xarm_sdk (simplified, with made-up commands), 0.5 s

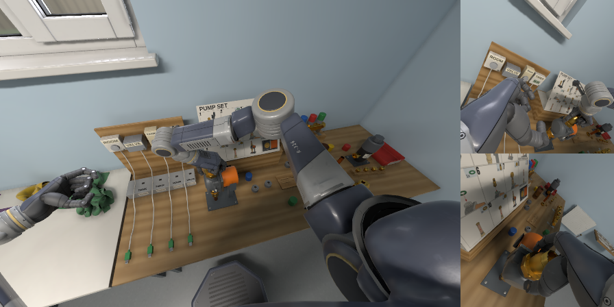R 475 -33 273, 0 -1 -100, 3 -100 1, 60, tips 15 8 124, 24 82 126, 6 83 126, -10 41 56, -22 42 51. L 413 291 400, 8 -95 -30, -100 -9 0, 30, tips 16 -16 107, 16 -78 107, 6 -44 74, -10 -40 66, -22 -39 59. Base. Head -14 49. Camera 109 -17 788, 64 -16 -75, -25 -97 0
right.set_servo_cartesian([474.6, -32.6, 272.9, 179.6, -0.1, 1.6])
right.set_gripper_position(531)
right.move_thumb(14.9, 8.0, 124.2)
right.move_index(24.3, 82.5, 125.6)
right.move_middle(6.4, 83.5, 125.7)
right.move_ring(-9.7, 41.5, 56.2)
right.move_little(-22.0, 41.6, 50.9)
left.set_servo_cartesian([413.2, 290.9, 399.8, 179.9, -72.8, -85.0])
left.set_gripper_position(264)
left.move_thumb(15.9, -16.0, 106.9)
left.move_index(15.9, -78.1, 107.3)
left.move_middle(6.0, -43.6, 74.2)
left.move_ring(-9.6, -40.3, 66.0)
left.move_little(-21.6, -39.1, 59.0)
base.move(0.0, 0.0, 0.0)
head.move(-14.4, 48.8)

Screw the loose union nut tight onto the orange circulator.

right.set_servo_cartesian([475.2, -32.7, 272.8, 179.6, -0.1, 1.8])
right.set_gripper_position(648)
right.move_thumb(14.9, 2.5, 124.3)
right.move_index(23.4, 90.8, 125.6)
right.move_middle(6.4, 90.4, 125.7)
right.move_ring(-9.7, 40.1, 63.3)
right.move_little(-20.4, 37.8, 57.7)
left.set_servo_cartesian([413.4, 290.7, 399.8, 179.8, -72.7, -84.9])
left.set_gripper_position(267)
left.move_thumb(15.9, -15.8, 107.0)
left.move_index(15.8, -78.2, 107.2)
left.move_middle(6.0, -43.7, 74.3)
left.move_ring(-9.6, -40.3, 66.1)
left.move_little(-21.3, -39.2, 58.6)
